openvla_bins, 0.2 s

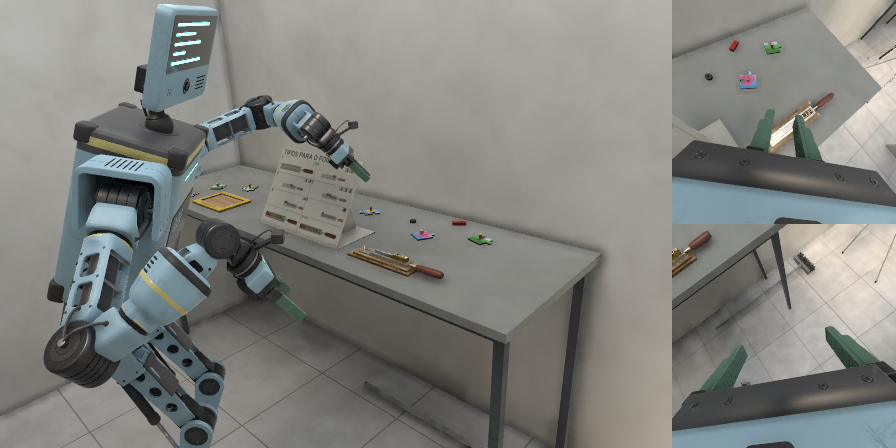R -93 158 1072, 62 63 46, 33 32 -89, 110. L 89 -146 1573, 72 66 21, -5 35 -93, 27. Base. Camera 701, -6 -93 -36

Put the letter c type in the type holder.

128 128 128 128 128 128 255 115 98 132 126 101 119 63 128 128 128
